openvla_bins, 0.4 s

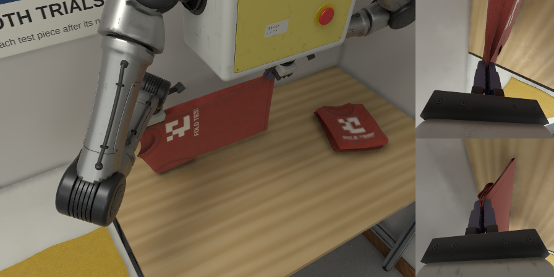R 202 -207 1245, -23 37 90, 45 86 -24, 4. L -173 -53 1086, -23 37 90, 45 86 -24, 4. Base. Camera 998, 0 -72 -70

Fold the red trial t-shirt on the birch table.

143 166 127 128 128 128 0 144 166 128 128 128 128 0 128 128 128
